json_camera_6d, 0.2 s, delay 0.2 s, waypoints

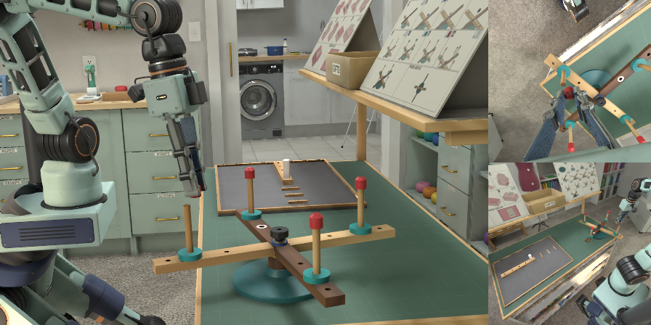R -85 33 985, 20 96 17, 30 -22 93, 19. Base. Camera 1204, -4 -97 -22
{"arm": {"position": [-0.085, 0.033, 0.985], "rotation": [-0.932, 0.139, 0.334, 0.299, -0.224, 0.927], "gripper": 0.019}, "base": [0.000, 0.000, 0.000]}

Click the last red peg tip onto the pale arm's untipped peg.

{"arm": {"position": [-0.098, 0.038, 0.981], "rotation": [-0.932, 0.139, 0.334, 0.299, -0.225, 0.927], "gripper": 0.009}, "base": [0.001, 0.001, -0.001]}
